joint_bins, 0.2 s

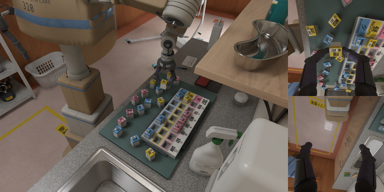R joints 116 -6 -89 100 -84 25 107, 284 -12 1274, 0 0 -100, 0 100 0, 126, tips 0 -74 146, 0 74 147. L joints 98 70 124 125 52 -20 -10, -50 506 1024, -1 0 -100, 6 100 0, 27, tips 0 22 146, 0 -22 146. Torso joints 742. Base. Camera 671 660 1640, -67 -25 -70, -35 94 1

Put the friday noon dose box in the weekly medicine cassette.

128 128 128 128 128 128 129 255 128 128 128 128 128 128 140 101 130 121 114 136 222 25 128 128 128 128 128 128 128 128 128 128
